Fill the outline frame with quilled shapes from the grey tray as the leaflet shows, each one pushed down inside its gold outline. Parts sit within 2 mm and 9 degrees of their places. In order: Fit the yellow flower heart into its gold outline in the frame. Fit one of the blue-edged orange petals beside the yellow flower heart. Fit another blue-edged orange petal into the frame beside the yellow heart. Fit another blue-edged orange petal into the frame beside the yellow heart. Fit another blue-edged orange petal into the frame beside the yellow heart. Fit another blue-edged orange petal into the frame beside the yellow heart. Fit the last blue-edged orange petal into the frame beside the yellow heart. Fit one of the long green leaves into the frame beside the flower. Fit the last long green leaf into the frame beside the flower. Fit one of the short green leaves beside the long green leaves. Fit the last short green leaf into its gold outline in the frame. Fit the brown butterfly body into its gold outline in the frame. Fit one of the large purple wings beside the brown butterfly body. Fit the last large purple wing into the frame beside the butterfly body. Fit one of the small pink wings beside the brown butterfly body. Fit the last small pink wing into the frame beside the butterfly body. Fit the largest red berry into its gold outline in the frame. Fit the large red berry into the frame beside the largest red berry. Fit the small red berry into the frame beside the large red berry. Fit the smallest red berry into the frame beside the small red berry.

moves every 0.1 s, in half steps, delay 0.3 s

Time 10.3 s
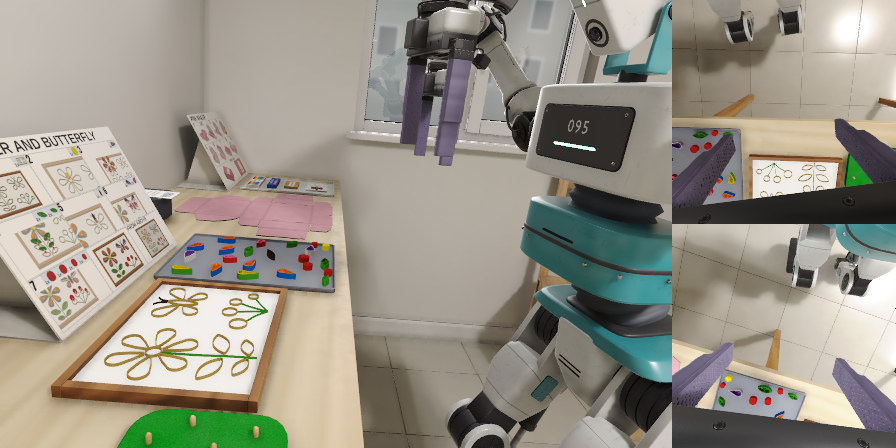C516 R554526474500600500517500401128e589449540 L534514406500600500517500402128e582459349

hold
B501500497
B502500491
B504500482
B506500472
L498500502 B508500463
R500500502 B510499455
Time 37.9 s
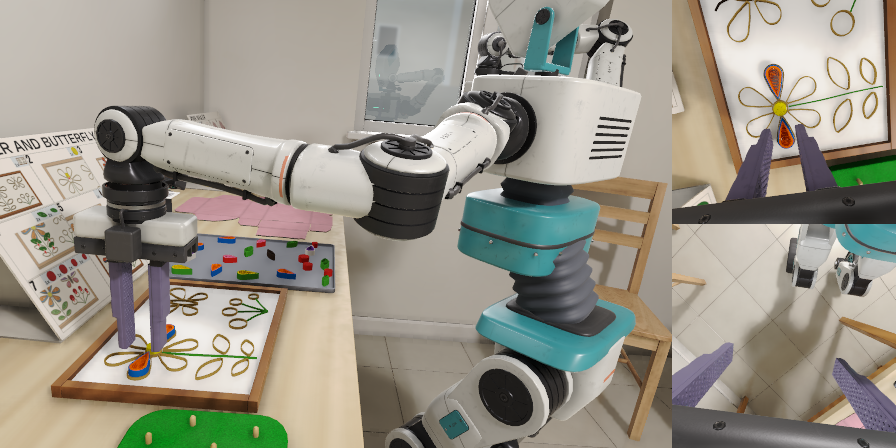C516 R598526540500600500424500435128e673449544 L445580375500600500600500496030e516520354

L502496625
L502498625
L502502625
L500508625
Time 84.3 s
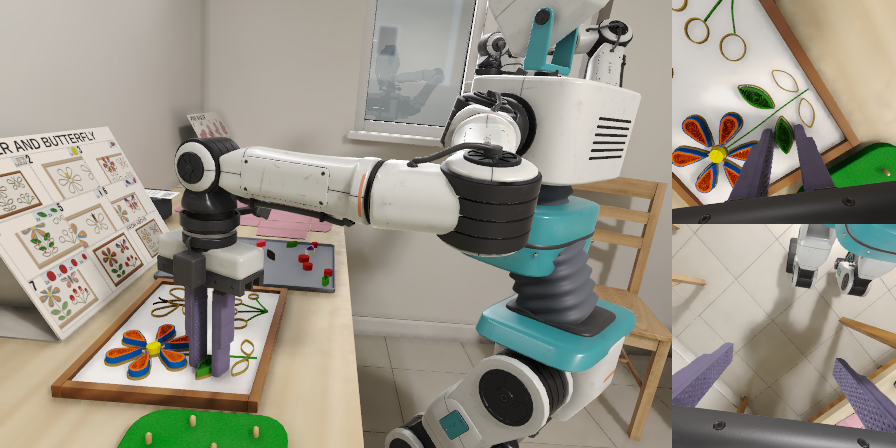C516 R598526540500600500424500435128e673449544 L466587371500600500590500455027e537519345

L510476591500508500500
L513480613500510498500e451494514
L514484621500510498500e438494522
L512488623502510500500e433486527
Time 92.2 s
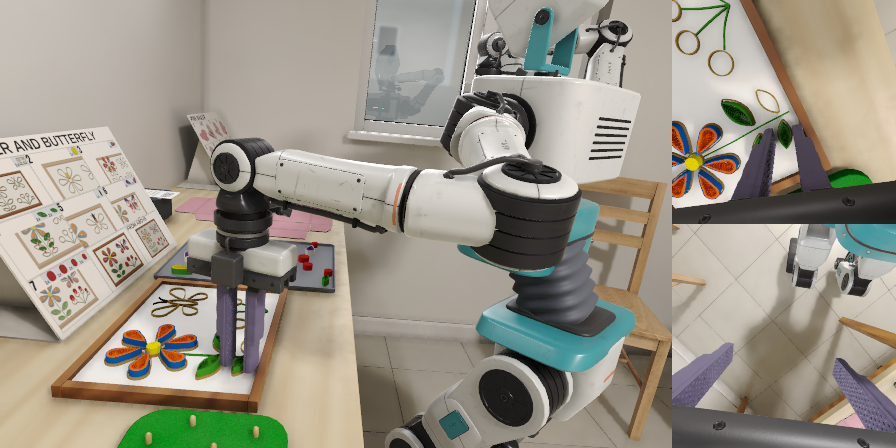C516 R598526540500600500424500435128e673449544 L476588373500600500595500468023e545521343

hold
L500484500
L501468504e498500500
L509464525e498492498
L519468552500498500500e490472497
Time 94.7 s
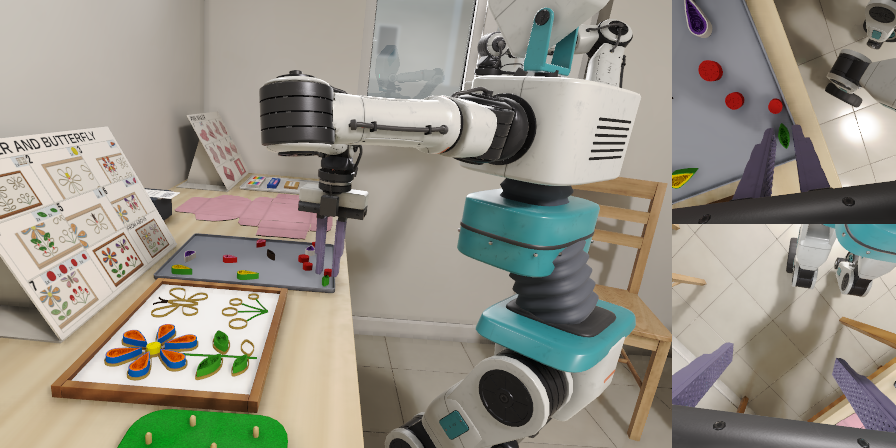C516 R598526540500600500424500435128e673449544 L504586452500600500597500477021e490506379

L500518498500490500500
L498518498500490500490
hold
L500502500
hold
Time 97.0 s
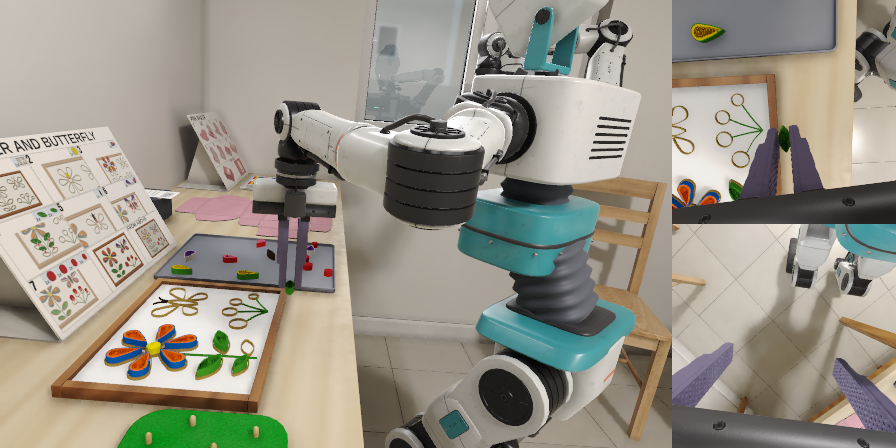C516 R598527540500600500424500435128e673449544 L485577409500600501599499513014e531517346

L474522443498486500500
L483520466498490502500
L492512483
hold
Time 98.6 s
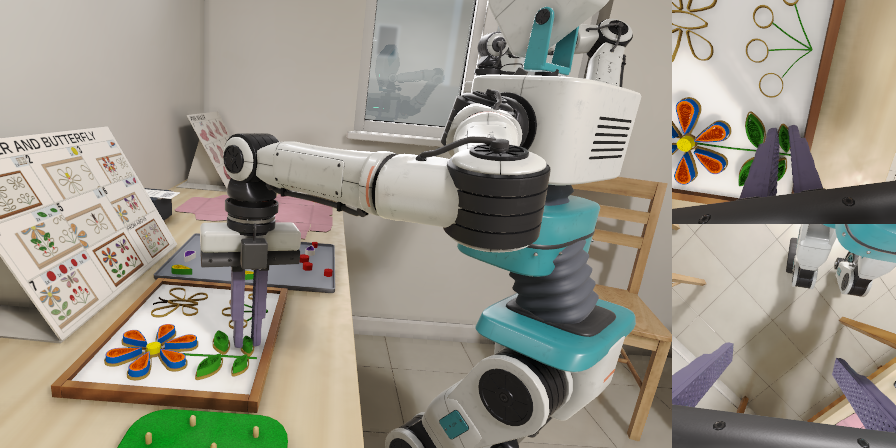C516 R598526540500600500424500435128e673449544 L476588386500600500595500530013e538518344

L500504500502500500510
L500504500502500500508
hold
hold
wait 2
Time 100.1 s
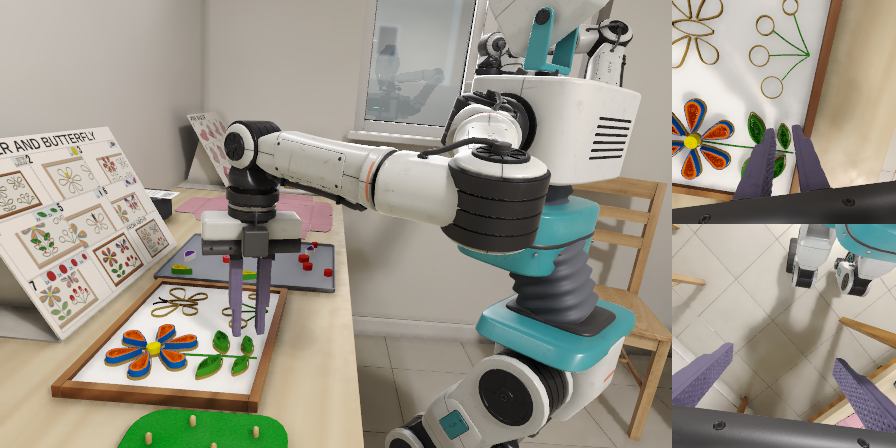C516 R598526540500600500424500435128e673449544 L476582390500600501595500531021e534518345

L495490616500492500500e407476546
L493494616502492500500e409474556
L495496614502492500500e412468564
L493498614502494502500e417464573
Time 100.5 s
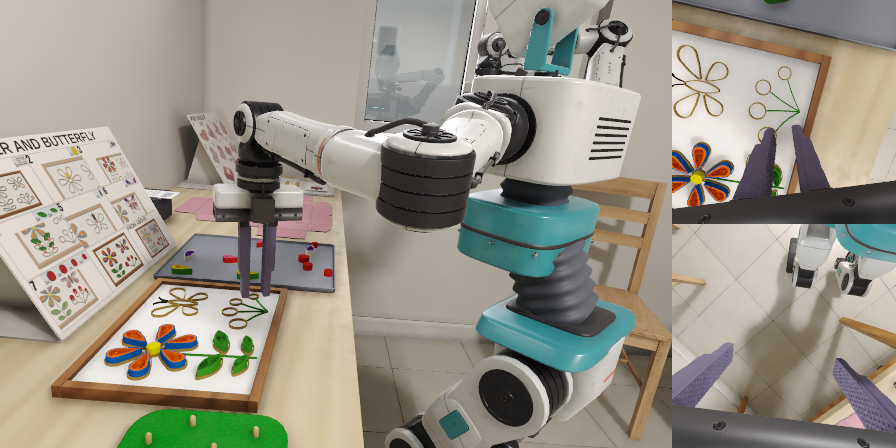C516 R598526540500600500424500435128e673449544 L474578413500600500593500536021e515514353

L495504616502494500500
L493504616502492500500
L495508614502492500500
L494512612502494502500e448472600
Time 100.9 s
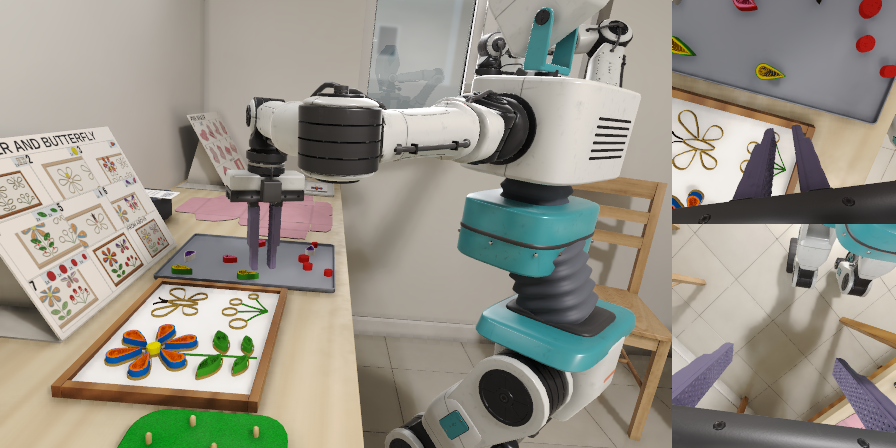C516 R598526540500600500424500435128e673449544 L473577439500600500591500541021e495506370

L494518610502494502500
L493522598502494502500
L496526581502494500500
L497524555502494500500
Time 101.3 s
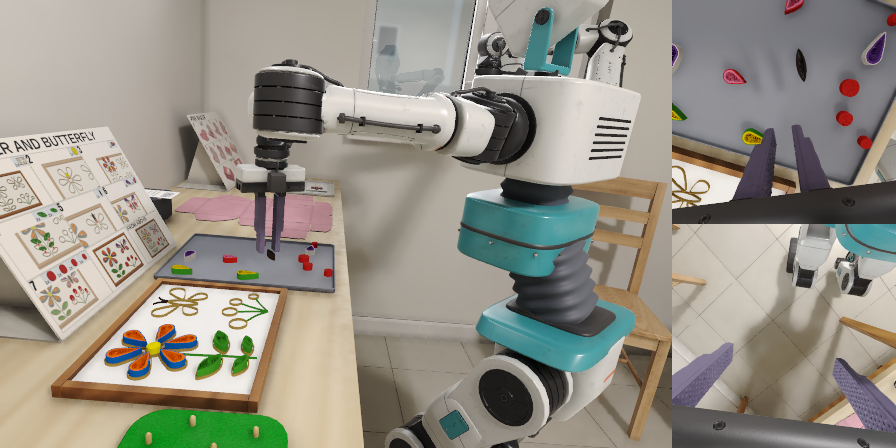C516 R598526540500600500424500435128e673449544 L472579464500600500589500546021e483501394

L496522533
L496512515
hold
hold
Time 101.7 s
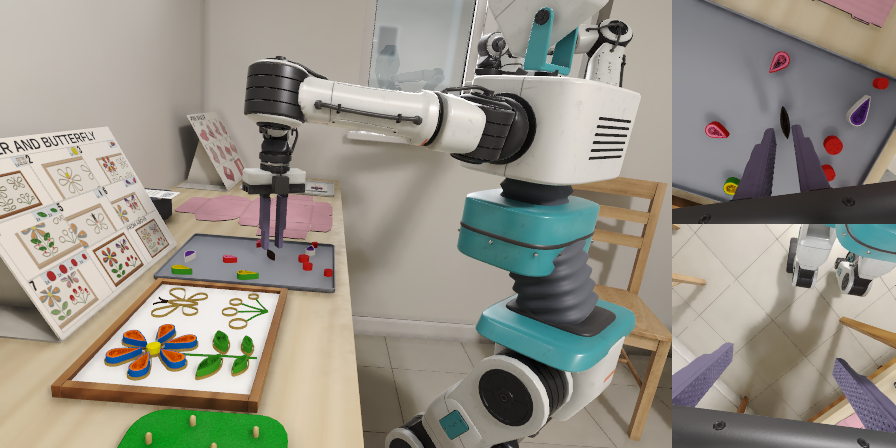C516 R598526540500600500424500435128e673449544 L472585480501600499587500550021e480501408

hold
L500512498
L500520498500500500488
L500516498
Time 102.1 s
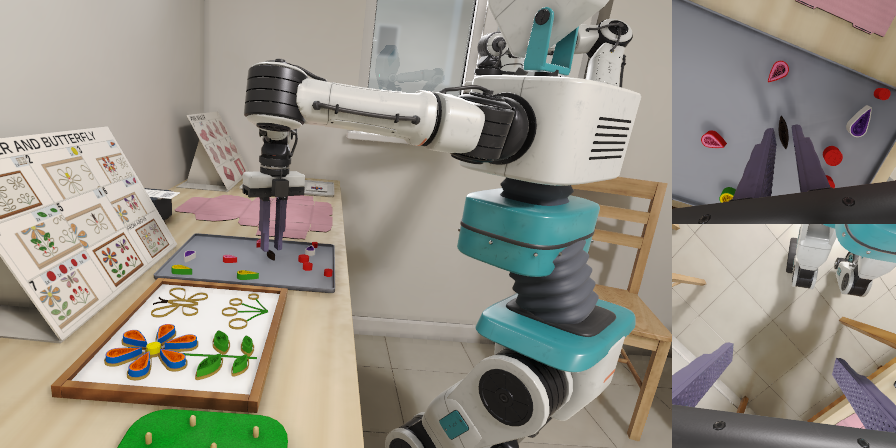C516 R598526540500600500424500435128e673449544 L471586481500600500587500550021e480501408

hold
hold
hold
hold
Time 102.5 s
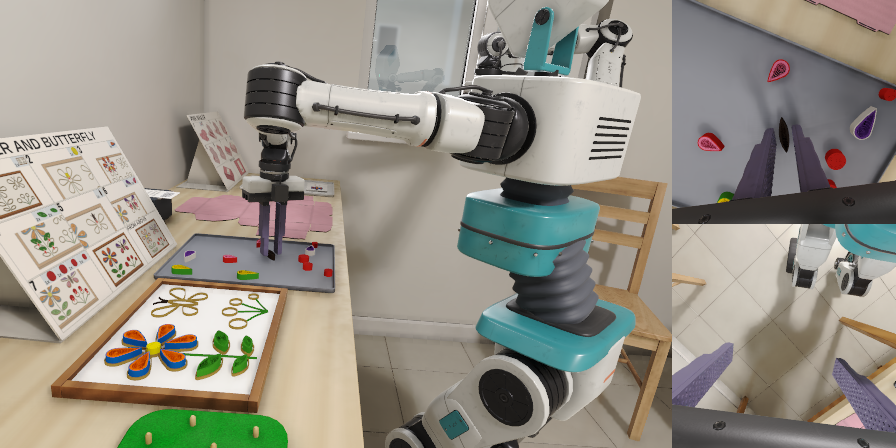C516 R598526540500600500424500435128e673449544 L471589480500600500587500550021e479502408

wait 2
L500484500
L497470496500498500500
L491464477500490500500
L482462454500482500500
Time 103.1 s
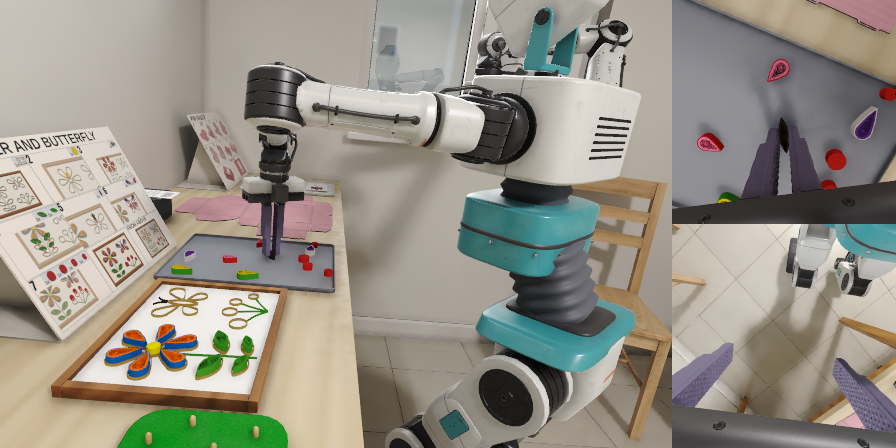C516 R598526540500600500424500435128e673449544 L471588480500600500587500550012e480502408

L468468424500468500500
L457474403500458500500
L454482393500454500500
L454490393498452500500
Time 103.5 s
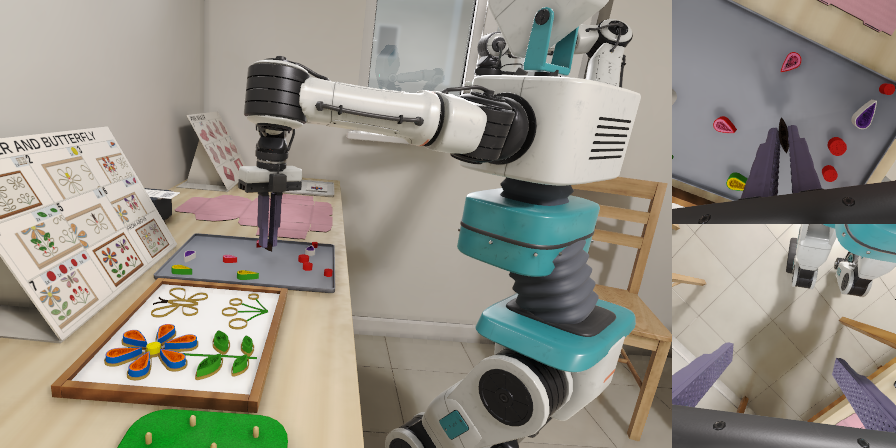C516 R598526540500600500424500435128e673449544 L468580473500600501581500559012e482501397

L454498391498452498500
L454500391498452498500
L454506391498454500500
L456512393498454500496
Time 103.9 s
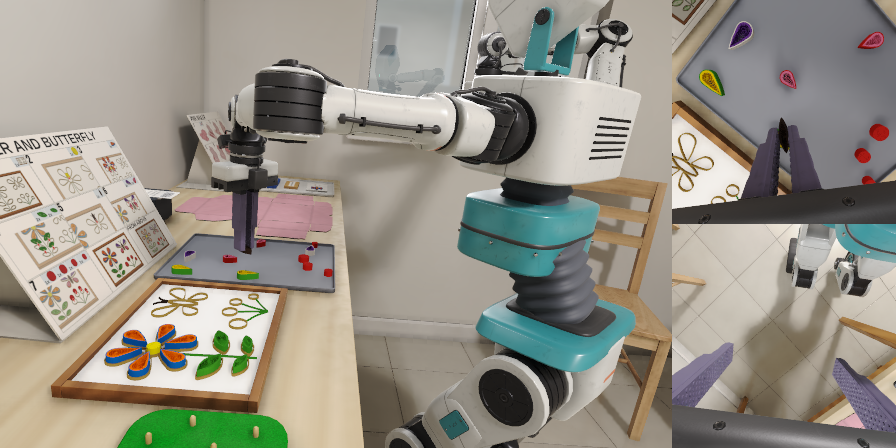C516 R598526540500600500424500435128e673449544 L458577449500600501555499584012e490504379

L460516406498456500500
L466520422498460502500
L477520445498470502500
L486518468500480500500e507508493
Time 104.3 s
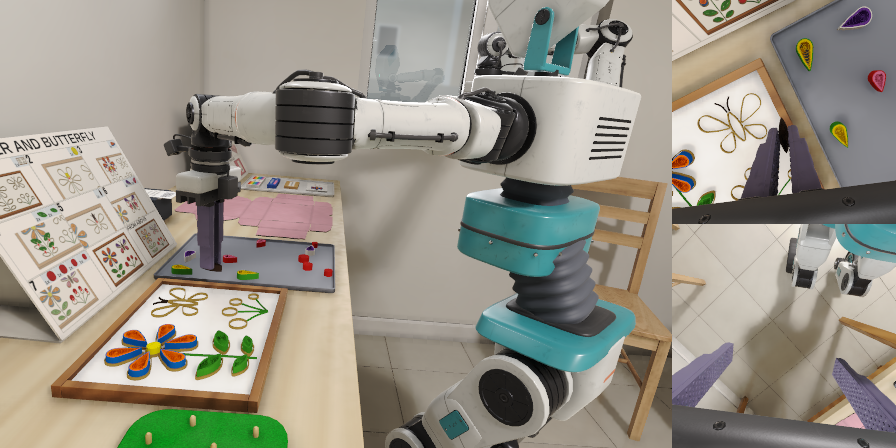C516 R598526540500600500424500435128e673449544 L448579426501600501521499598012e497507368

L492512487e502506500
L497504496e502502502
Le500502502
hold
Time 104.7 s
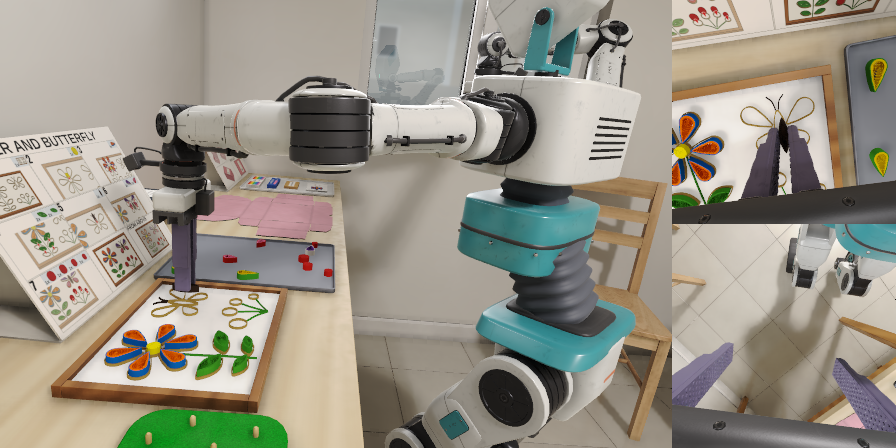C516 R598527540500600500424500435128e673450544 L443583415501600500501500600012e499508366

hold
L500506500
L500514498
L500518498
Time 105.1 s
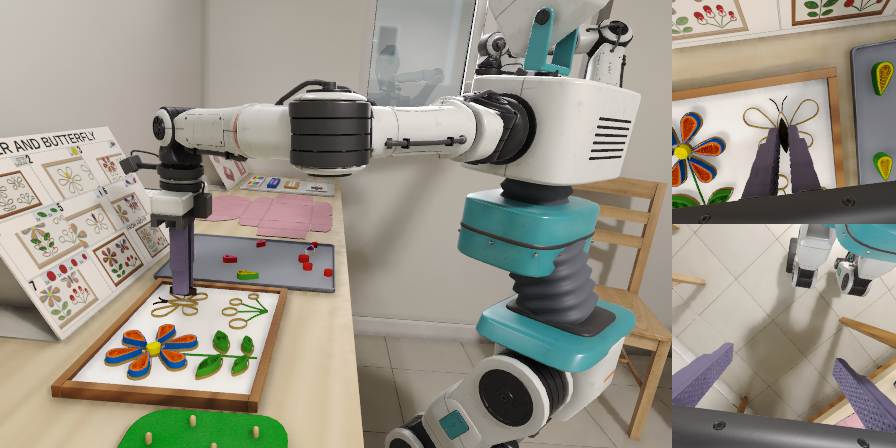C516 R598526540500600500424500435128e673449544 L443583415500600500501500600012e499509366

L500516500
L500514502
L500512500
L500506500
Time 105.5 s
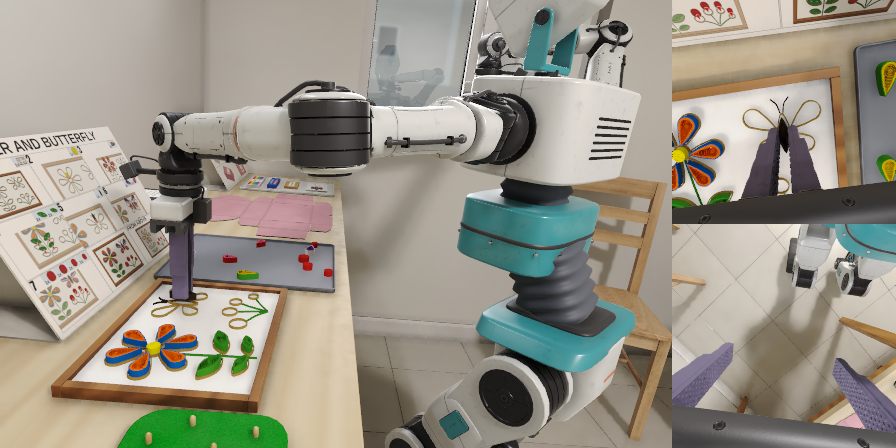C516 R598526540500600500424500435128e673449544 L443586415500600500501500600012e499509366

hold
L500504500
hold
L500504500500500500510
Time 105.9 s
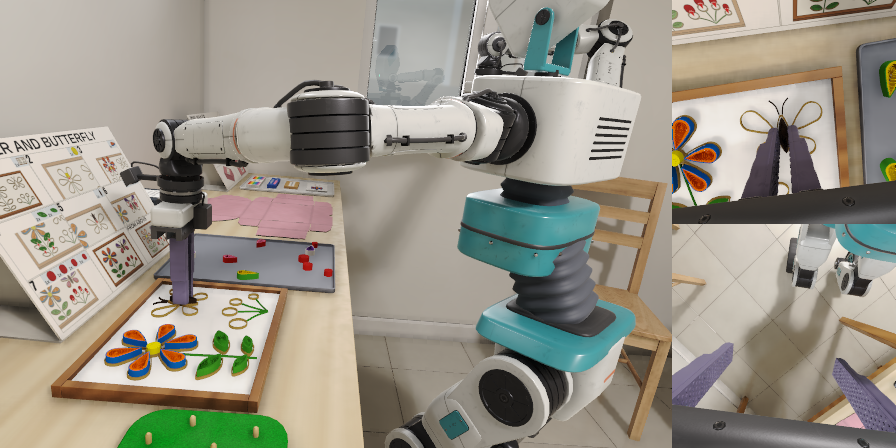C516 R598526540500600500424500435128e673449544 L443588415500600500501500600012e499508366

L500504500500500500508
hold
hold
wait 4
L500484500
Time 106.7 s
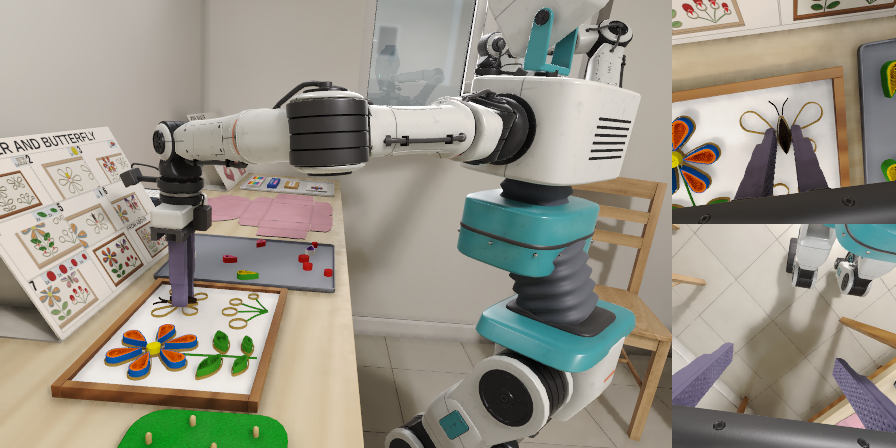C516 R598526540500600500424500435128e673449544 L443588415500600500501500600020e499509366

L503468504500502500510
L513464521500510500500
L528470543500522500500
L543476567500538500500
L555480584500548500500
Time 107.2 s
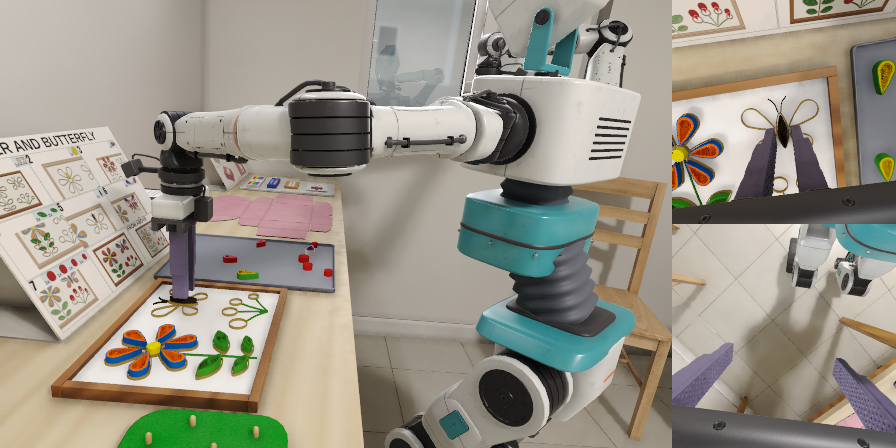C516 R598526540500600500424500435128e673449544 L444583417500600500505500600020e499508366

L560484591500552500500
L561488593500554498500
L561494593500554498500
L563498593500554500500
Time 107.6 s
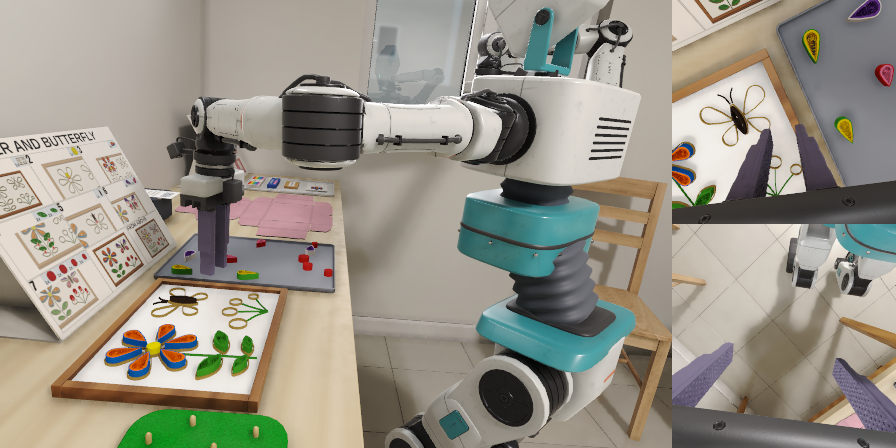C516 R598526540500600500424500435128e673449544 L456578434499600500538500593030e496507370

L561498593502554500500e466478561
L561500593502554498500e466474567
L561506593502554498500e466478581
L561510593500554500500
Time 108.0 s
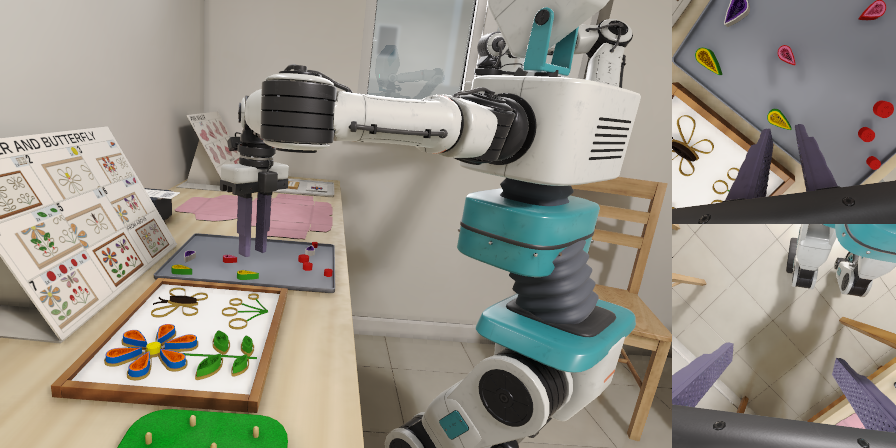C516 R598526540500600500424500435128e672449544 L469577454500600500573501569030e488503382

L561512593502554500500
L560518589502552500500
L551522578502550500500
L543526565502546498500
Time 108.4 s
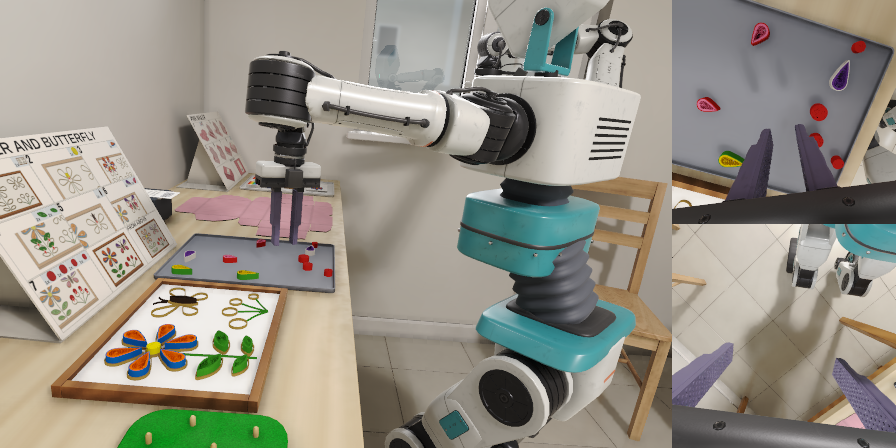C516 R598526540500600500424500435128e673449544 L483579475500600499595500533030e481499401

L528526545502534498500e497502551
L516522528502522500500
L508512511
L502504502
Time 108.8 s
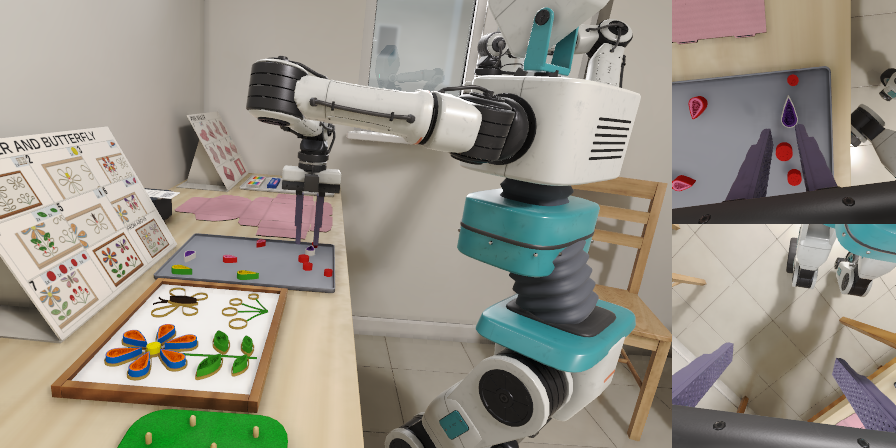C516 R598526540500600500424500435128e673449544 L493584490500600499600500499030e479499418

L500500500500500500500
hold
hold
L500510498
